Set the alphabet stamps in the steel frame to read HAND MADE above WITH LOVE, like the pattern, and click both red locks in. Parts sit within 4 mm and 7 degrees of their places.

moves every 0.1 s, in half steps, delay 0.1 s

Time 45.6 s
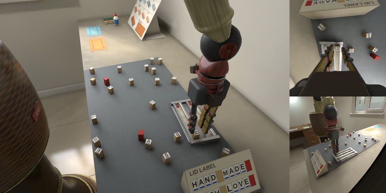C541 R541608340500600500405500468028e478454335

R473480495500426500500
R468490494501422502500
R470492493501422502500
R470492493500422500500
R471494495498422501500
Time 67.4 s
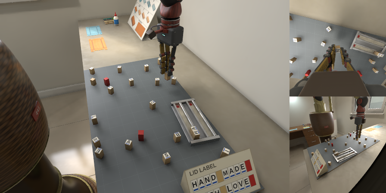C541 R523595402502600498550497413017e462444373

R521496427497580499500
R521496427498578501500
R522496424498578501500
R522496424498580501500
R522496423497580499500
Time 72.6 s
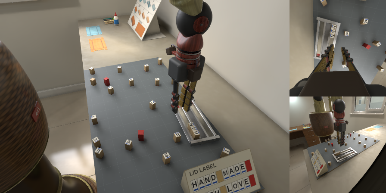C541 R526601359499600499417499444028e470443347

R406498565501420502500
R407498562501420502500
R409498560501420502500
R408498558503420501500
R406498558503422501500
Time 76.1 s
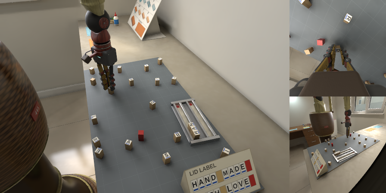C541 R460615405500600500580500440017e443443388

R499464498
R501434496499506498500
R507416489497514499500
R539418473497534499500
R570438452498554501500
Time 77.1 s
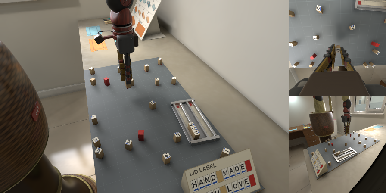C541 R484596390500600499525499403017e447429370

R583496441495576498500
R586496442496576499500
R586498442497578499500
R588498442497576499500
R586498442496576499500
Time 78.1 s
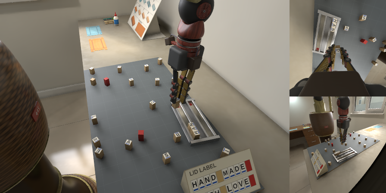C541 R529596361493600497413492451017e469442350

R554530462499542498500
R529528479499526498500
R512518492499514498500
R499508498499506498500
hold
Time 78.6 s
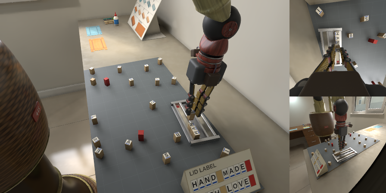C541 R539603354492600498403492478017e476453344

hold
hold
hold
R498508501
R498520501
R497528499
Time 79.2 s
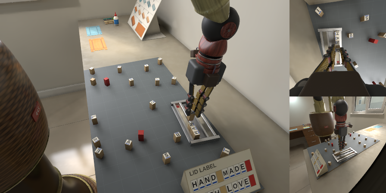C541 R539605354492600498403492478017e477455344

R499526496
R499522496
R499516496
R497514497
R497512497
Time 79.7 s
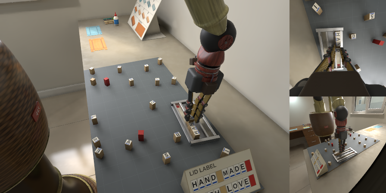C541 R540611354492600498403492478017e479459344

R497508497501500496500
R496502495502500493500
R496500495501500491500
hold
R497500499501500497500
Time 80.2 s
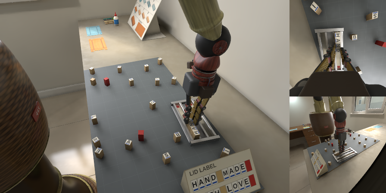C541 R539613354496600499403496478017e478460344

hold
hold
R497498499500500500510
hold
hold
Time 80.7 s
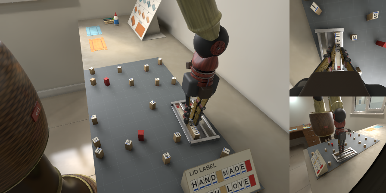C541 R539613354497600499402497478017e478459344

hold
hold
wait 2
R499496498
hold
hold
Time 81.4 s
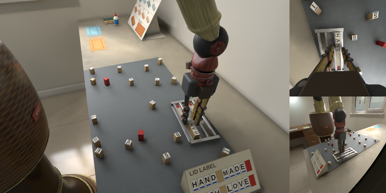C541 R539614354497600499402497478028e478459344

hold
R497482499
R496464495500502500500
R494438483500516500500
R487428464500534500500
R481434434502552499500
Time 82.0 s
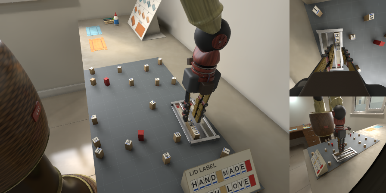C541 R538606352497600499401497485028e475451342

R473454412502566499500
R469474401500572500500
R471484404500574500500
R472492408498572501500
R473494412498572501500
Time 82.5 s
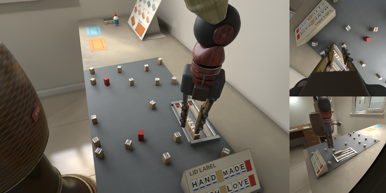C541 R532597330499600502409498542028e471442327

R471496413497572499500
R471496413497574499500
R471496411497572499500
R470498409498572501500
R471498406498570501500
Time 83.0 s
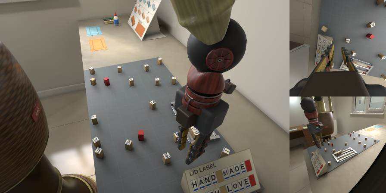C541 R525597308500600501452499588028e467439314

R470500409498566501500
R475512428497554499500
R481524452497542499500
R490528478498528501500
R497520492498516501500
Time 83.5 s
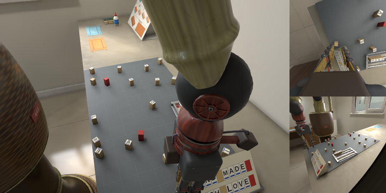C541 R520600290500600501496499600028e466441304

hold
hold
hold
R496496501
hold
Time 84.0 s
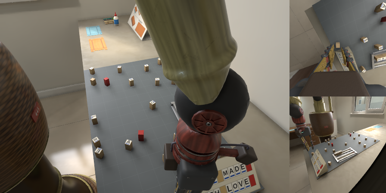C541 R520603289500600500503500600028e467443303

hold
hold
R498496505
R498496505
hold
hold
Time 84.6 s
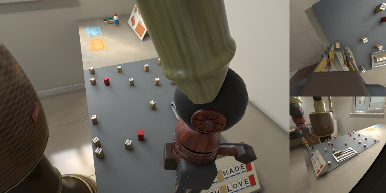C541 R520603289500600500503500600028e467443304

R498500501
R498508501
R498526501
R498540501
R496542501
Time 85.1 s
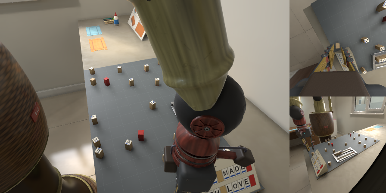C541 R520607289500600500503500600028e468445303

R498530501
R497520503
R497514503499500498486
R496510501
R498506501
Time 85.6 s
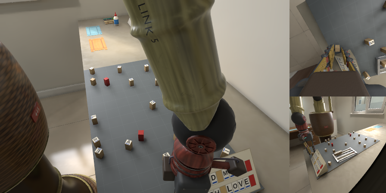C541 R520614289500600500503500600028e471452303

hold
hold
hold
Re515506499
hold
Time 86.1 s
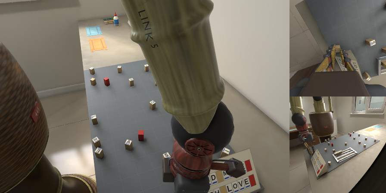C541 R520615289500600500503500600017e471453302

hold
R496498501
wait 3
R496496501
hold
hold
R496496501
hold
hold
R498482501
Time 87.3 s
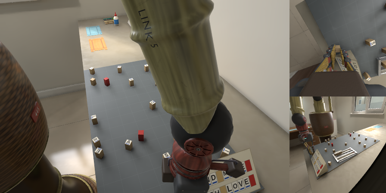C541 R520615289500600500503500600017e471453302

R498464501
R498434501
R497410503
R499396509500488500500
R504400524501472502500
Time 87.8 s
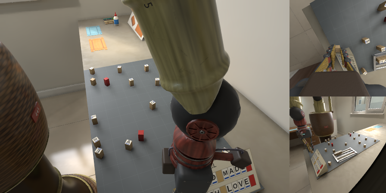C541 R520604289501600500503500600017e467443303

R515434561503452503500
R525470597503436503500
R528496615503426503500
R530498615503424501500
R525496608504424501500
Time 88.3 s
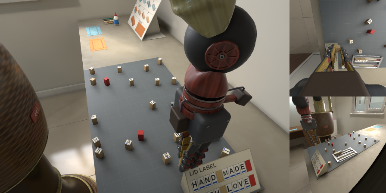C541 R524591306499600501461499592017e465435314

R523494602504424501500
R522496600505424502500
R522498600503424503500
R526504603503424503500
R526510603503426503500
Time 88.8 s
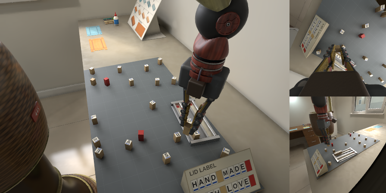C541 R531591332496600502413495548017e469438329

R526522603503428501500
R522532598503432501500
R516540575501444502500
R511542549501460502500
R505536521502476499500
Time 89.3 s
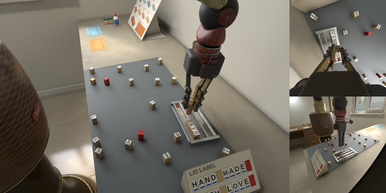C541 R537598356492600498401492490017e474448345

R499524504502486499500
R497508497
R497500497
hold
hold
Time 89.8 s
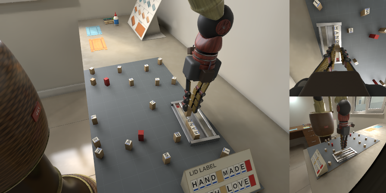C541 R538604359492600498403492478017e476453347

hold
hold
hold
R500496494
hold
hold
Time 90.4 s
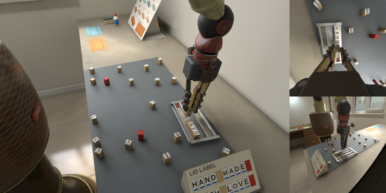C541 R538604359492600498403492478017e476453347

hold
R499508498
R499518498500498500500
R499528496
R499526496
R497522497501500497500
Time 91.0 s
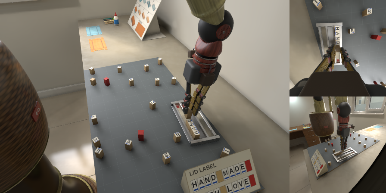C541 R538608359492600498403491478017e478458347

R497516497
R497514497
R499512496
R499506496501500496500
R498502494502500493500
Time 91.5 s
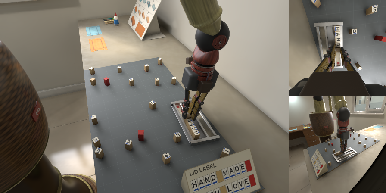C541 R538613359493600498403492477017e479460347

R498500494502500493500
R499500496502500495500
hold
hold
R499498498
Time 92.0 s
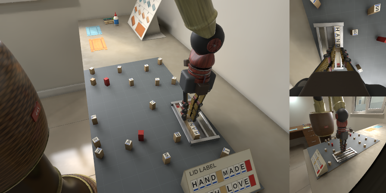C541 R538614358497600500403497477017e478459346

hold
hold
R499496498500500500510
hold
hold
hold
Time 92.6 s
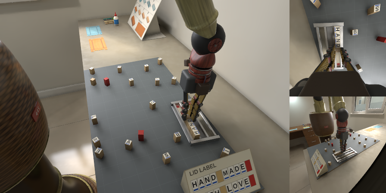C541 R538614358496600499403496477017e478459347

hold
hold
hold
hold
hold
hold
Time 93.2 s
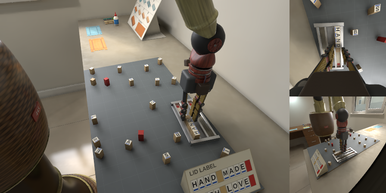C541 R538614358497600499403497477028e478459347

R497482499
R498464501499496498500
R497446516499478498500
R494442536500456500500
R493454558500438500500
R494472568500428500500
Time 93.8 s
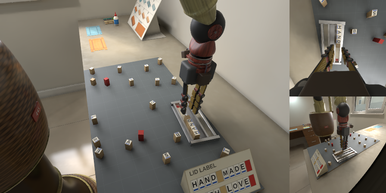C541 R537605361498600499407497463028e475452348

R493488570500424500500
R494492568500424500500
R495494565502424499500
R495494563502424499500
R493496560502424499500
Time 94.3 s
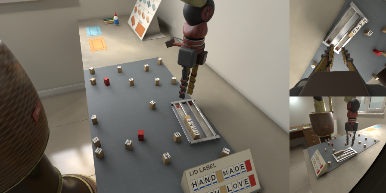C541 R536602379499600497448497415028e472451359

R493496560503422501500
R493498560503422501500
R494496561502424499500
R492496562502424499500
R494496561502424499500
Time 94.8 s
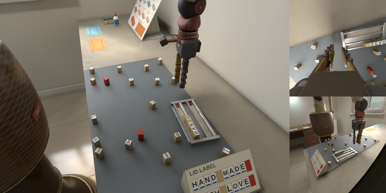C541 R535602395500600498513498401028e470453368

R493498564501424502500
R493500564500424500500
R494502568502426499500
R493508564503430501500
R495514557503440501500
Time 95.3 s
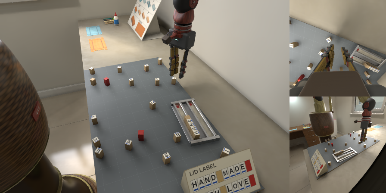C541 R534602412501600499571499430028e468457377

R494518544502450499500
R495518527502466499500
R496514512502480499500
R499506503502490499500
hold
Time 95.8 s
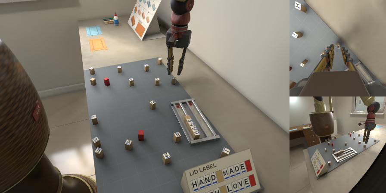C541 R533607422500600500593500463028e468464382

hold
hold
hold
R499504496
R498512494
R498518494
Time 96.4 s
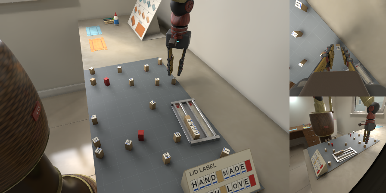C541 R533608422500600500593500464028e468465382

R499520498
R497518499
R497516499500500500486
R499510498
R497506497
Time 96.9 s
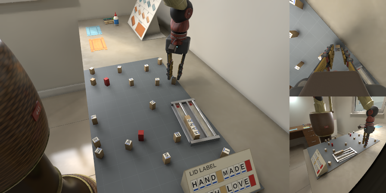C541 R533614422500600500593500464028e469469383

R497502497
hold
hold
hold
hold
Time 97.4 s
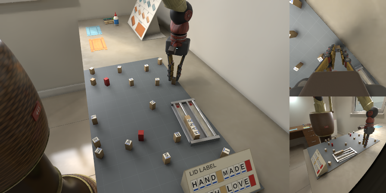C541 R533615422500600500593500463018e469470383

hold
R499480498
R499462496500502500500
R499432492500512500500
R498416484500524500500
R499424462499546498500
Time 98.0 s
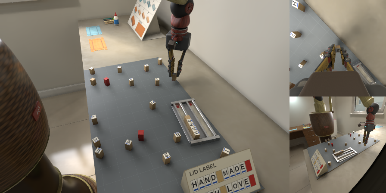C541 R534607421500600500591500459017e468465382

R500450439497566499500
R502476427498578501500
R507484430497580499500
R505492430497582499500
R502494434497580499500
